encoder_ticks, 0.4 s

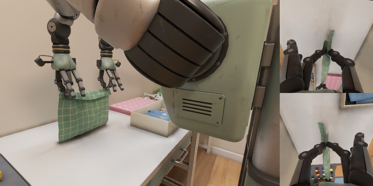R joints 127 19 -120 93 -71 35 -20, 549 -105 221, -2 2 -100, -100 -1 2, 0, tips 0 -9 145, 23 84 143, 0 6 147, -23 78 145. L joints 127 20 -119 93 -72 36 -20, 551 112 223, -3 -3 -100, 100 1 -3, 0, tips 0 12 146, 23 -86 142, 0 -4 147, -23 -78 145. Torso joints 649. Base. Camera -20 453 352, 54 -82 -19, -83 -55 5
3492,2263,688,3109,1236,2447,1821,0,0,-9,145,23,84,143,0,6,147,-23,78,145,3489,2278,690,3101,1230,2454,1816,0,0,12,146,23,-86,142,0,-4,147,-23,-78,145,649,0,0,2048

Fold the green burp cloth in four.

3464,2302,710,3207,1253,2397,1890,0,0,5,137,23,89,140,0,-18,133,-23,79,144,3462,2319,711,3202,1248,2399,1885,0,0,-6,137,23,-89,140,0,20,134,-23,-78,145,649,0,0,2048
